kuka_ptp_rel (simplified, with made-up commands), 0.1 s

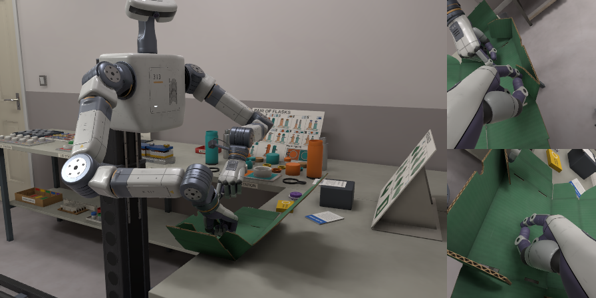R joints 26 36 -26 83 74 -83 -70, 511 -245 814, 0 -6 -100, 7 100 -6, 0, tips 33 78 95, 29 111 121, 6 40 64, -10 38 59, -22 37 54. L joints 51 27 -78 107 57 -59 -4, 415 -36 858, -1 5 -100, -20 98 5, 0, tips 33 -78 94, 28 -109 121, 6 -40 64, -10 -38 59, -22 -37 55. Torso joints 745. Base. Camera 1060 -1052 1280, -53 82 -20, 84 55 0

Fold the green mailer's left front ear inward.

R: SET_index({index_x -0.1, index_y -1.2, index_z 0.7})
L: SET_index({index_x 0.8, index_y -1.2, index_z -0.2})
